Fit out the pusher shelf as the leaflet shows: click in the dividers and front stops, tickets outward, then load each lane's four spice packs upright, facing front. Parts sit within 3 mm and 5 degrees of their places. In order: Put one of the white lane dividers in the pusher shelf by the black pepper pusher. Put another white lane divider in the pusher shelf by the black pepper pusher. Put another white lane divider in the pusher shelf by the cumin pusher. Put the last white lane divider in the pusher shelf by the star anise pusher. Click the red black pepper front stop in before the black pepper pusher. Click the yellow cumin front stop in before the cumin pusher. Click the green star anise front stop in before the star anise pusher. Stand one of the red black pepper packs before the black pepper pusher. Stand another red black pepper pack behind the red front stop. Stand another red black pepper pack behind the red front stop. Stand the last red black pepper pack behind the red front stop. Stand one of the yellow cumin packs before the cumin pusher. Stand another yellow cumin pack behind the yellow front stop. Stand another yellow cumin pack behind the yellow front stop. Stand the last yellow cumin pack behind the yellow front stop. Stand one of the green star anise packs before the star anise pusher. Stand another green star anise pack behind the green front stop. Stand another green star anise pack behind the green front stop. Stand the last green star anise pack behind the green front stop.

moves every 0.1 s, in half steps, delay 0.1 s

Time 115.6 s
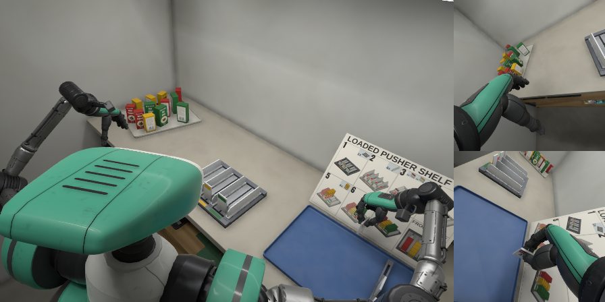C536 R618660387500600499445500584000t515538624i523552625m506554625r490542556l478542551e588624302 L406632451500600500468500405096t515512623i521394624m504394625r488393622l472396602e351637382

R428492581504522499500e501490514
R426492578503524498500t502511497i499494498m499495497r500501499l500500499
R422492573503524498500
R420494570502524499500
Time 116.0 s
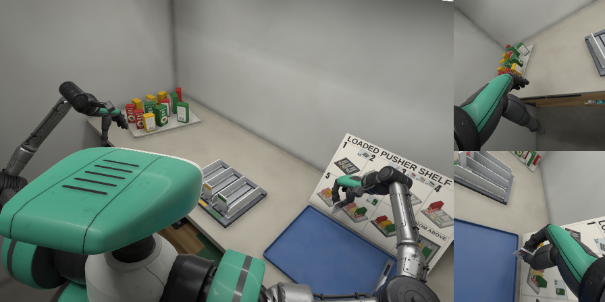C536 R602658405501600501460499592001t515538624i523553625m506554625r490542556l478542551e588622305 L406632451500600500468500405096t515512623i521394624m504394625r488393622l472396602e351637382

R419492568502524499500
R415492563502524496500
R413492560502524496500e494478542
R410492557503526498500e489472546
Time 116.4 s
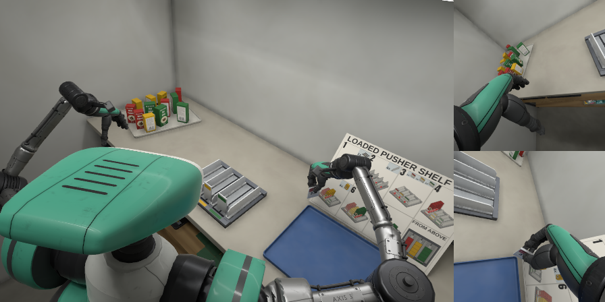C536 R585657420503600502478499597001t515538624i524553626m506554625r490543555l478542551e587620313 L406632451500600500468500405096t515512623i521394624m504394625r487393622l472396602e351637382

R408492554503526498500
R404492549502526499500
R404496545500526497500
R403492540500526497500
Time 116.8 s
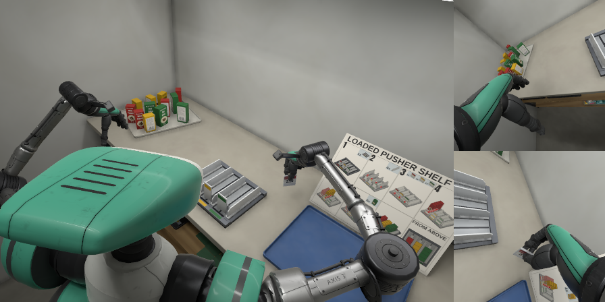C536 R565655431505600502497498600001t515538624i524553626m506554625r490543555l478542551e584615325 L406632451500600501468500405096t515512623i521394624m504394625r487393622l472396602e351637382

R399492535500526497500e466468568
R397492529500526497500e456462568
R396492525500526497500
R397492519500528497500
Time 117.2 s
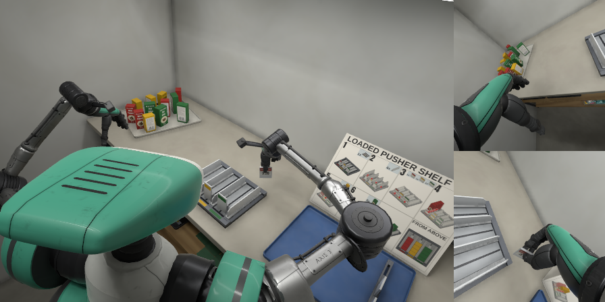C536 R543654439508600501516498599001t515538624i524553626m506554625r490543555l478542551e577608340 L406632451500600501468500405096t515512623i521394624m504394625r487393622l472396602e351637382

R396492515500528497500
R394494509499528496500e424472569
R392492503499528496500e416472565
R393490497499528496500e413476557
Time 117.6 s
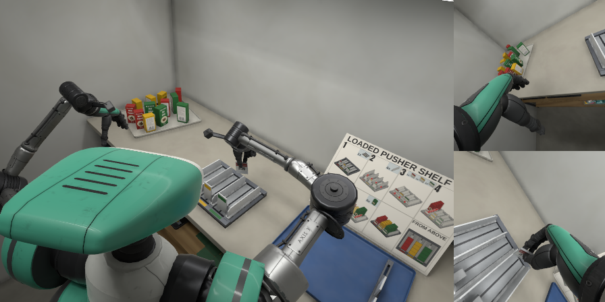C536 R521652443510599499536497593001t515538624i524553626m506554625r490543555l478542551e563603355 L406632451500600500468500405096t515512623i521394624m504394625r487393622l472396602e351637382

R394494492500526497500e413482550
R396492488500526497500
R400494483498528497500i498493497m500496498
R407498479498526497500
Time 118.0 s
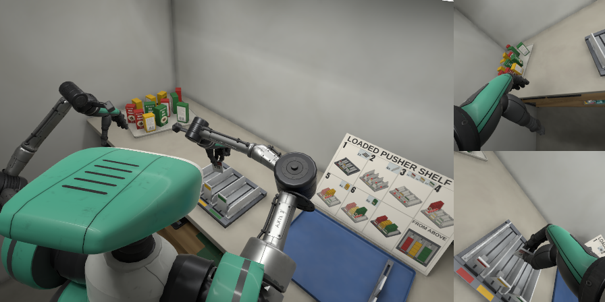C536 R498651441512599497554496584001t515538624i524553626m506554625r490543555l478542551e543599366 L406632451500600500468500405096t515512623i521394624m504394625r488393622l472396602e351637382

R418508477498522497500
R430526477499518498500e435526526
R443544480499516498500e452550526 Le500498500
R458556484499512498500e465558524
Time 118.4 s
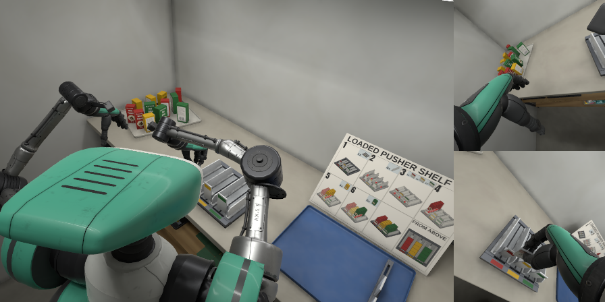C536 R479653436513599494568496573001t515538624i524553625m506554625r490543555l478542551e526601372 L406632451500600501468500405096t515512623i521394624m504394625r487393622l472396602e351637382

R469558488500508500500
R481550492500506500500
R491538494e495530506
R498526497e502530506
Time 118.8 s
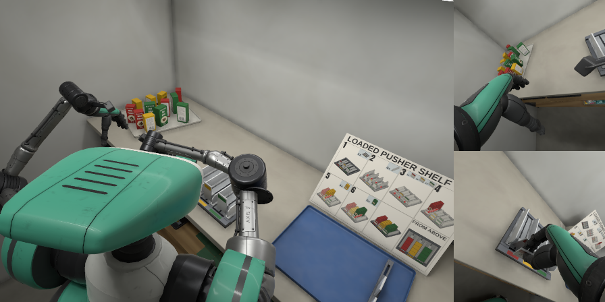C536 R472665434514599492573495568001t515538624i524553625m506554625r490543555l478542551e520611376 L406632451500600500468500405096t515512623i521394624m504394625r487393622l472396602e351637382

R499516498e501522504
R500506500e501512502
R500502500
hold
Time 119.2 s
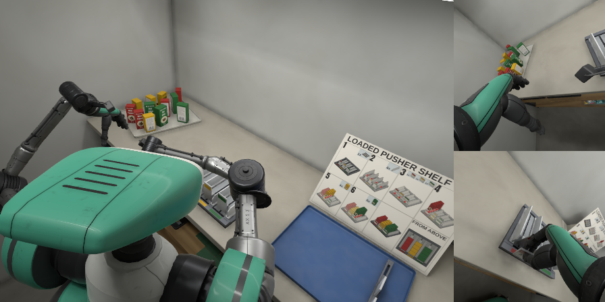C536 R472669433514599492574495568001t515538624i524553625m506554625r490543555l478542551e520616377 L406632451500600500468500405096t515512623i521394624m504394625r487393622l472396602e351637382

hold
hold
R512502509503500500500
R520506517
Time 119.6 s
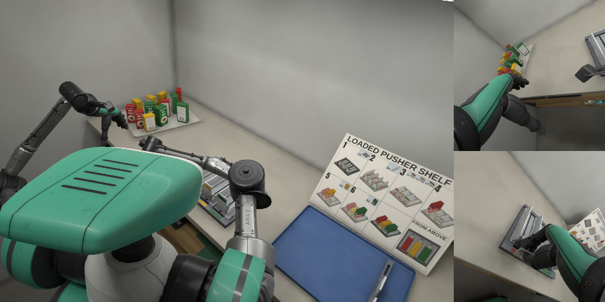C536 R472669434514599492573495568001t515538624i524553625m506554625r490543555l478542551e520616377 L406632451500600500468500405096t515512623i521394624m504394625r488393622l472396602e351637382

R522506519
R520506517
R514508512
R508508507
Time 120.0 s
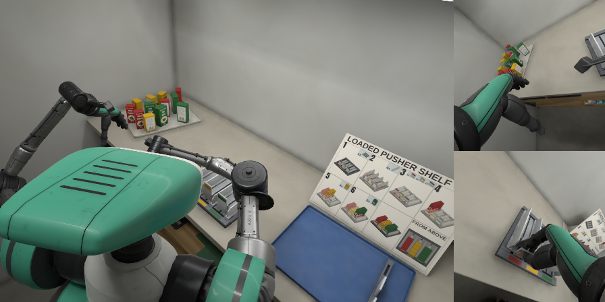C536 R476670438514599493574494567000t515537624i524552625m506553625r490543555l478542551e522617377 L406632451500600501468500405096t515512623i521394624m504394625r487393622l472396602e351637382

R502508503
R501510502
R500514500
R500514500
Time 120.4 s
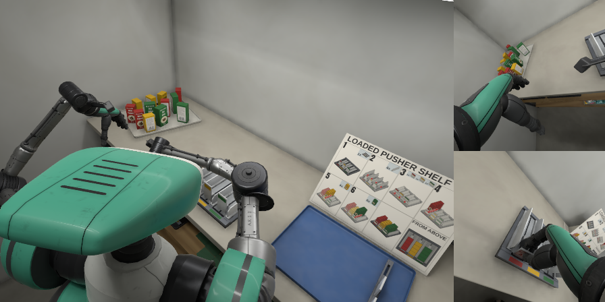C536 R477672438514599493574494568001t515537624i524552625m506554625r490543555l478542551e522618377 L406632451500600501468500405096t515512623i521394624m504394625r488393622l472396602e351637382

R501510502e504518502
R503506500e508522501
hold
hold
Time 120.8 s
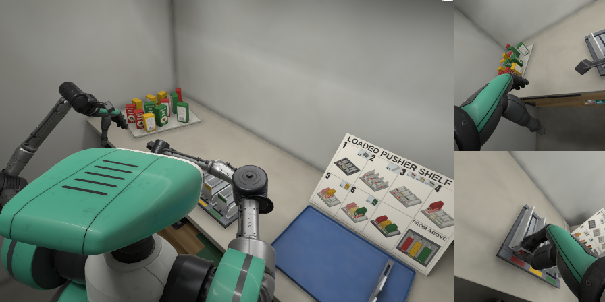C536 R477674438514599493574495568001t515537624i524552625m506554625r490543555l478542551e523621377 L406632451500600500468500405096t515512623i521394624m504394625r487393622l472396602e351637382

hold
hold
R498498504501500502500t502520492i498490495m499492496r500500501l501500501
R496498505504500505500t504530485i496484493m499487493
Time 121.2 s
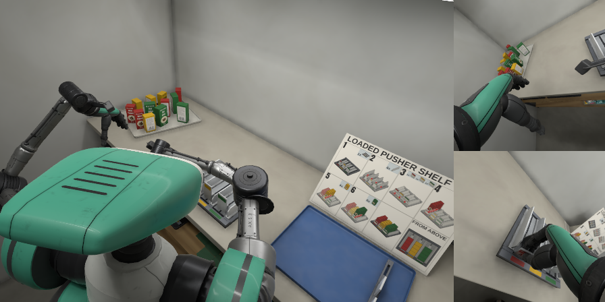C536 R477674438513599493574495568000t515538624i524552625m506554625r490543555l478542551e523621377 L406632451500600501468500405096t515512623i521394624m504394625r487393622l472396602e351637382

R498498501508500511500t504532484
R505500494514500515500i495484493m500486493
R508504491515500516500
R510508493515500516500m499486492r499500499
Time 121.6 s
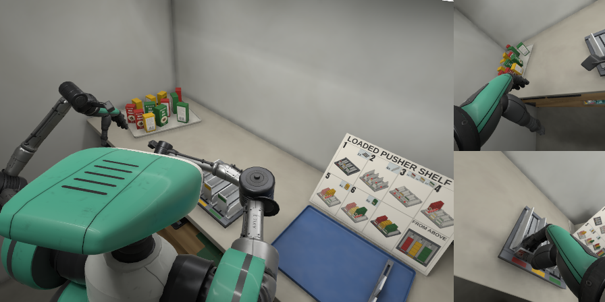C536 R477674438506600501574495567000t515539624i525552625m507553625r490543556l479542551e527622377 L406632451500600500468500405096t515512623i521394624m504394625r487393622l472396602e351637382

R506510495510500510500
R503510498
R502510499t505532484i495484492m503489494l500500499
R503512498
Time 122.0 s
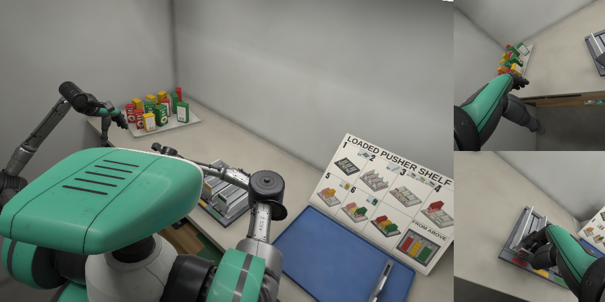C536 R477675438500600507574495567000t514538624i524552625m501552624r490543556l478542551e533623376 L406632451500600500468500405096t515512623i521394624m504394625r487393622l472396602e351637382

R503518498i496482491
R503524500i499480490m502488493
R503528500
R502532499i497483492m501485492
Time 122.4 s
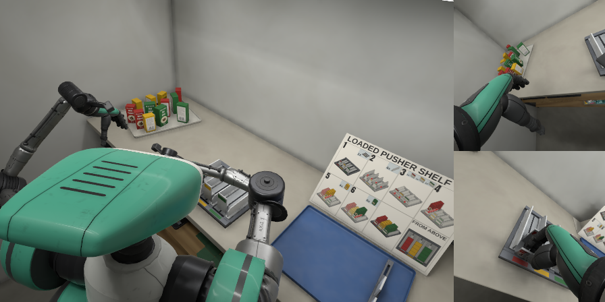C536 R477676437500600508574495567000t515539624i523552625m504553624r490543556l478542551e534624376 L406632451500600501468501405096t515512623i521394624m504394625r488393622l472396602e351637382

R501532502
R501530502
R500520503
R500508503e496494501
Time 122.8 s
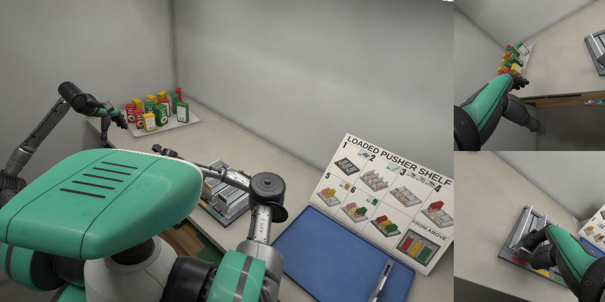C536 R478676437500600509574495567000t516539624i525552625m508552624r490543556l478542551e534624375 L406632450500600501468501405096t515512623i521394624m504394625r487393622l472396602e351637382

R500498503
R500488503
R500486503
hold
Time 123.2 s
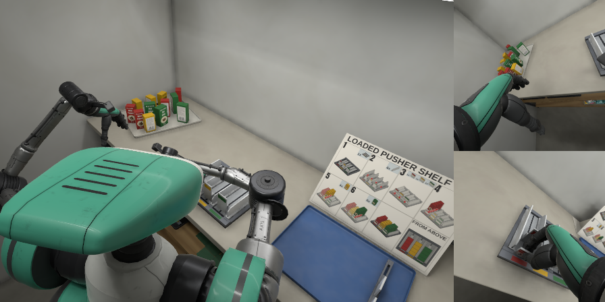C536 R478675437500600506574496567000t516538624i525552625m508552625r490543556l478542551e534623375 L406632451500600500468500405096t515512623i521394624m504394625r488393622l472396602e351637382

hold
R498494501t501518493i497492497m498493496
R498500501t500499500i500499500m500499500
R500502503i500501500m500501500
R500500503t500499500i500501500m501502500
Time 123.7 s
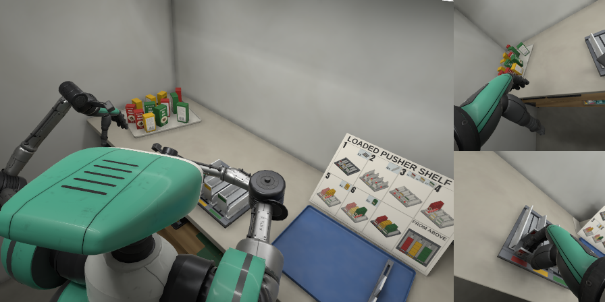C536 R478676437500600507574495567001t516536624i526552626m507553626r490543556l478542551e534623375 L406632451500600501468501405096t515512623i521394624m504394625r487393622l472396602e351637382

R498494501t500499499i500502499m500503499
R498484501t500498500i500503500m500503500
R500470500t500494500i501510500m500509500r500499504l500499503
R500462500t499495500i499507500m500510500
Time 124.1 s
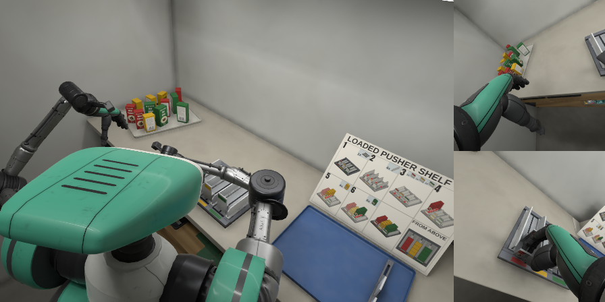C536 R478673437500600507574496567006t516534624i526555625m507555625r490543556l478542551e534622375 L406632451500600500468500405096t515512623i521394624m504394625r487393622l472396602e351637382

R500458500t499498500m500510500r500498507l501498506
R501454502t499501500i498501500m499507500l501499503
R501448502m498505501r500500504e498470497
R500444500m498503501r500500502l500500502e499468496
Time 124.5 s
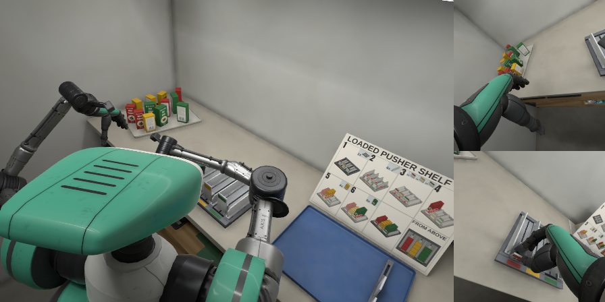C536 R478664437500600507574496567016t515531624i524561625m507564624r490541563l478539556e534619375 L406632451500600501468500405096t515512623i521394624m504394625r487393622l472396602e351637382

R500444500t500501500m499498501r500500502e494460495
R500446500m501496500r500500502e496454491
R500452500m501496500r500500502l501500502e494460492
R500466497
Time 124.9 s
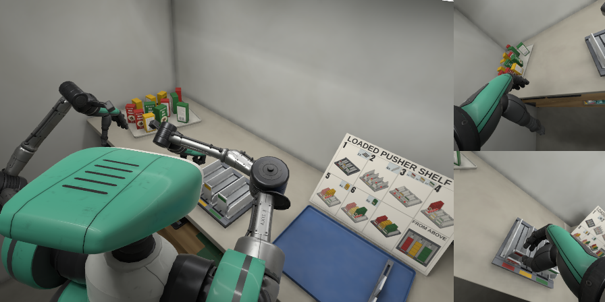C536 R478652437500600507574496567015t515532624i524561625m506563625r490541565l478539558e533610374 L406632451500600501468500405096t515512623i521394624m504394625r488393622l472396602e351637382

R500480500
hold
hold
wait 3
R500500497
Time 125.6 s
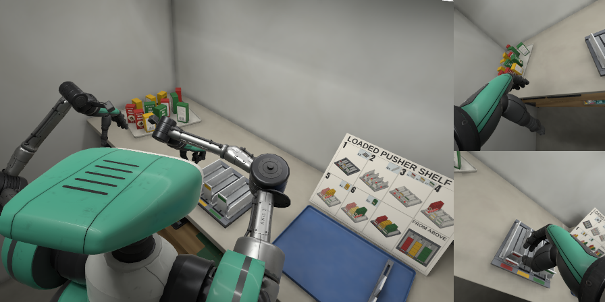C536 R478648437500600507574496567014t515532624i524561625m506562625r490541566l479539559e532607373 L406632451500600500468500405096t515512623i521394624m504394625r488393622l472396602e351637382

hold
hold
hold
B496498501
B485494501
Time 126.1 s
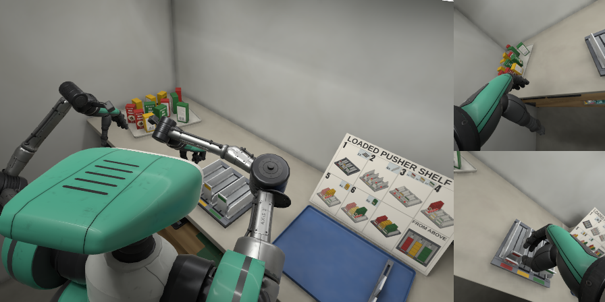C536 R478648437500600507574496567014t515532624i524561625m506562625r490541566l479539559e532607373 L406632451500600500468500405096t515512623i521394624m504394625r488393622l472396602e351637382

B470489501
B459485501
B455484501
B459485500
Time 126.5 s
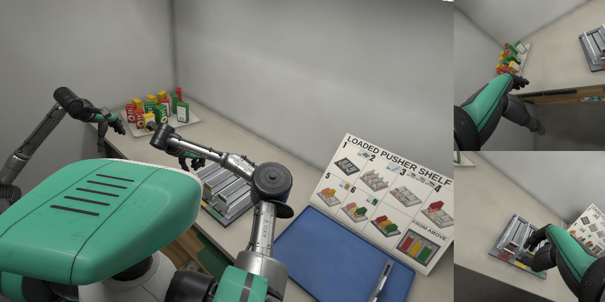C536 R478649426500600506574496567014t515532624i524561625m506562625r490541566l479539559e533607361 L406633440500600500469500405096t515512623i521394624m504394625r487393622l472396602e351637370

B470489500
B485494501
hold
hold
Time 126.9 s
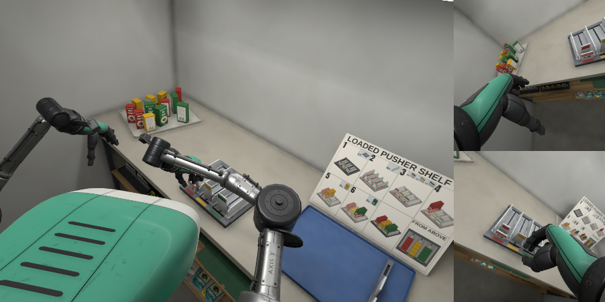C536 R478648410500600508574495567014t515532624i524561625m506562625r490541566l479539559e533607347 L406631423500600501469501405096t515512623i521394624m504394625r488393622l472396602e351637355

hold
hold
R526500501500490500500t500498500i500502500m500502500
R556506511500480500500t500495500i500505500m500505500
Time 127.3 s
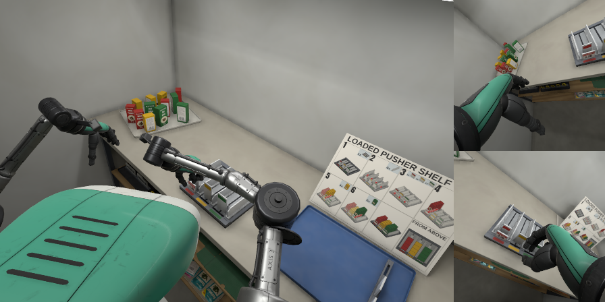C536 R478648411500600507574496567014t515532624i524561625m506562625r490541566l479539559e533607347 L406632425500600500469500405096t515512623i521394624m504394625r487393622l472396602e351637356

R583510518500474503500t500495500i500505500
R598510517500468503500
R604508512501466502500e602516446
R604508505501466502500e595514439
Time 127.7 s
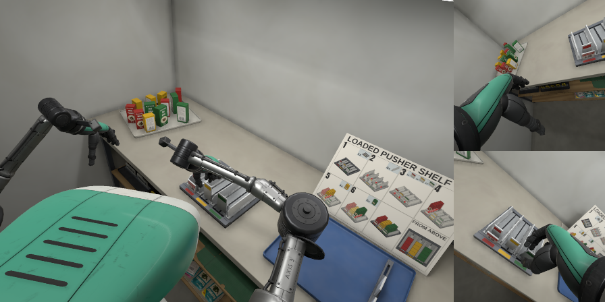C536 R494650414498600506560497580024t515528624i524566625m506566625r490541566l479539559e550610342 L406632425500600500469500405096t515512623i521394624m504394625r487393622l472396602e351637355

R604508499501468502500e587520435
R604510495498468501500e579524431
R604510489498468501500e571524427
R604510485501470502500e562524426
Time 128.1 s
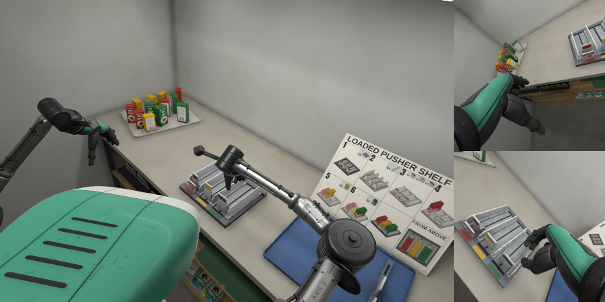C536 R516652415496600505538497592024t515527624i524567625m506567625r490541566l479539559e569614328 L406632425500600500469500405096t515512623i521394624m504394625r488393622l472396602e351637355

R604508479501470502500e555526424
R601508475500470500500e545520426
R600508470500470500500
R599510466498472501500
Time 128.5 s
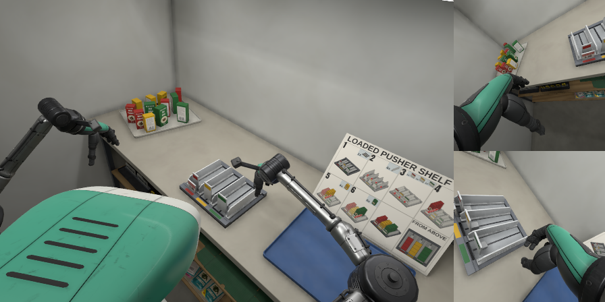C536 R539655411494600504516497599024t515527624i524567625m506567625r490541566l479539559e581619311 L406632425500600500469500405096t515512623i521394624m504394625r487393622l472396602e351637356

R597510460498472501500
R595510457500472500500
R592508453500472500500
R592510449498472501500
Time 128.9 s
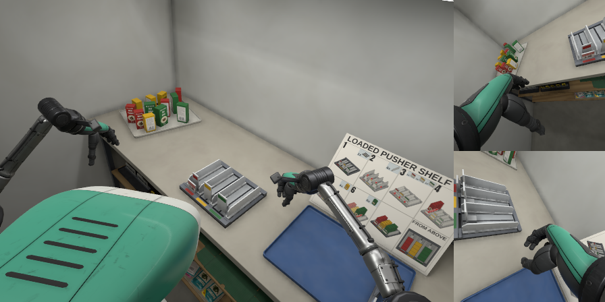C536 R560657402493600502494498600024t515527624i524567625m506567625r490541566l479539559e587624297 L406632425500600500469500405096t515512623i521394624m504394625r488393622l472396602e351637356

R588510444498472501500
R586510441500472500500e505502454
R583510438500472500500
R582508436500472500500
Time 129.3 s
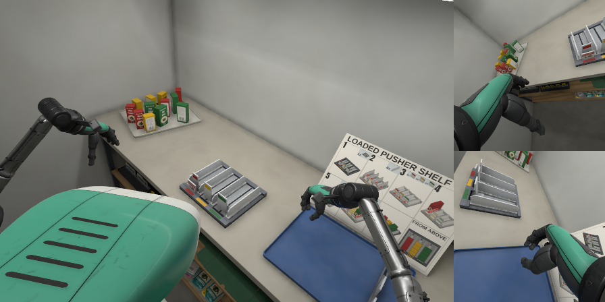C536 R579659390492600500474498596024t515527624i524567625m506567625r490541566l479539559e589626285 L406632425500600500469500405096t515512623i521394624m504394625r487393622l472396602e351637355

R580510433497472500500
R577510430497474500500
R573510428497474500500
R571510425500472500500
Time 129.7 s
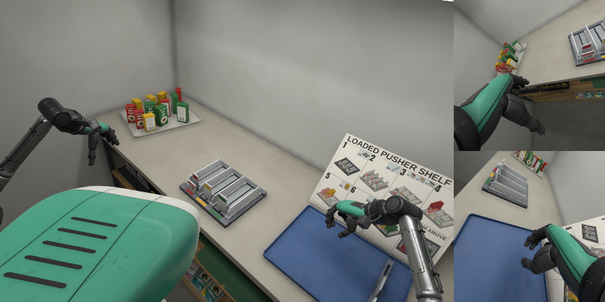C536 R597661375492600498455499589024t515527624i524567625m506567625r490541566l479539559e589627278 L406632425500600500469500405096t515512623i521394624m504394625r487393622l472396602e351637355

R570510423500472500500
R567510423497474500500
R557508430497476500500 L500500500
R546510438497480500500
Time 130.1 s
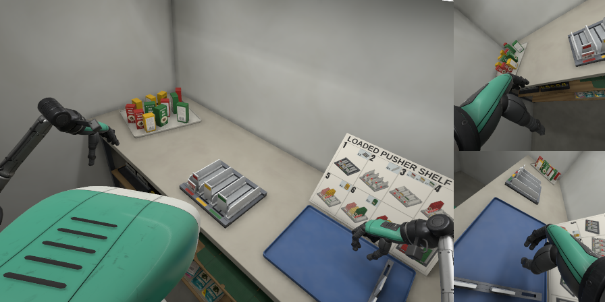C536 R612664359493600496438499578024t515527624i524567625m506567625r490541566l479539559e589627275 L406632425500600501469500405096t515512623i521394624m504394625r488393622l472396602e351637355

R535510454499484498500
R525510466499490498500
R514508479497494500500
R509506488497496500500
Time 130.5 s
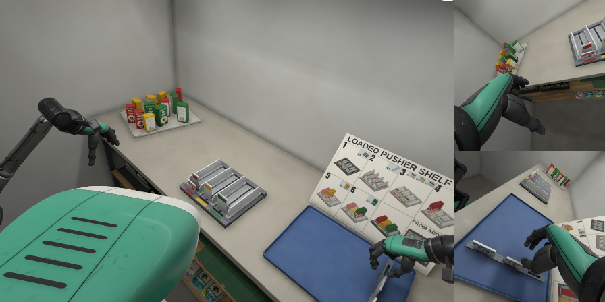C536 R620666348493600495429499570024t515527624i524567625m506567625r490541566l479539559e589628275 L406632425500600501469500405096t515512623i521394624m504394625r487393622l472396602e351637355

hold
R502500499
hold
hold
R499500498
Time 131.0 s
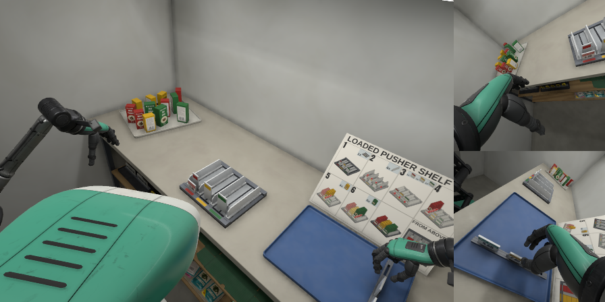C536 R621667346494600494428500569024t515527624i524567625m506567625r490541566l479539559e589628275 L406632425500600501469500405096t515512623i521394624m504394625r487393622l472396602e351637355

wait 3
R500502490
R500506483502498499500
R499518486
R500530493
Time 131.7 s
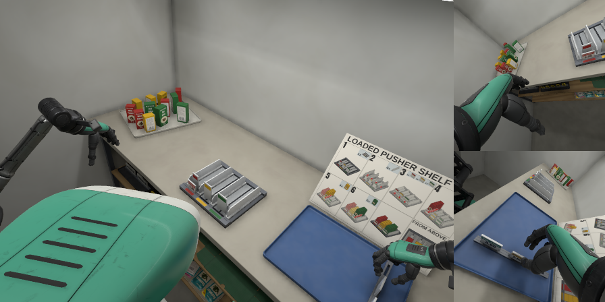C536 R621667344494600494427500569024t515527624i524567625m506567625r490541566l479539559e589628273 L406632425500600500469500405096t515512623i521394624m504394625r487393622l472396602e351637355

R500532500
R498530501
R500524500
R500516497
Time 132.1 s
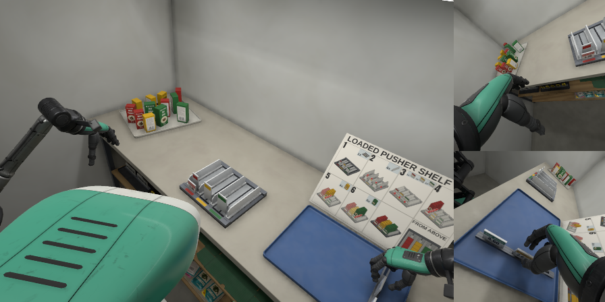C536 R621674344494600494427500568024t515527624i524567625m506567625r490541566l479539559e589629272 L406632425500600500469500405096t515512623i521394624m504394625r487393622l472396602e351637355

R500510500
R500506500
hold
hold
